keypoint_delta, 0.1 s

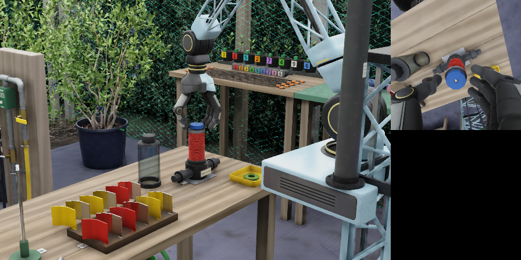R 8 542 1925, 0 100 0, 93 0 37, 64, tips 0 -44 176, 30 42 178, 0 43 178, -30 41 178. Camera 745, 0 28 96, 100 0 0

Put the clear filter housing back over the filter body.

R500498501506500495494500500t500500500i500500500m500499500r500501500
